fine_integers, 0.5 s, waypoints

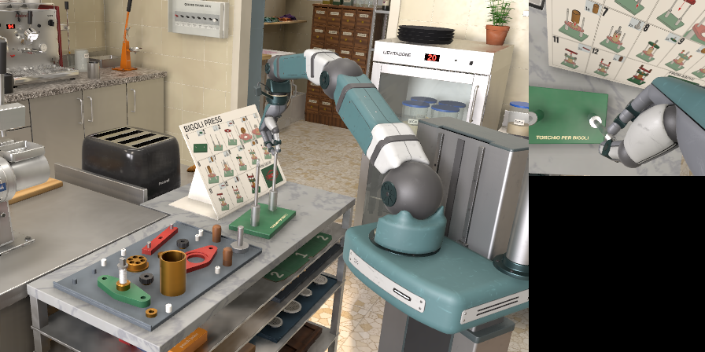R -3 -617 212, 0 60 -80, 0 -80 -60, 3, tips 15 34 124, 16 59 125, 7 45 62. Base. Camera 809 715 670, -48 -82 -33, -87 49 6
-259,-61687,21163,-24949,13,-2,339,1465,3358,12436,1581,5893,12494,673,4501,6228,0,0,0

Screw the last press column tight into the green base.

-666,-61496,21146,-21498,13983,-4672,0,1766,4360,12139,1728,5302,12325,670,4502,6215,-1,0,-1
